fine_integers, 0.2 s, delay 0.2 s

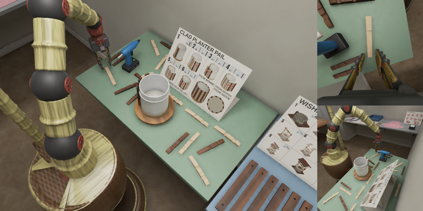R 473 379 56, -1 -5 -100, -94 33 0, 36. Base. Camera 23 -472 1001, 40 38 -83, 69 -72 0
47308,37882,5649,17910,-25313,491,3608,0,0,0

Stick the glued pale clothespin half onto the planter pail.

47223,37803,5369,17894,-25307,439,3609,1,-7,-2
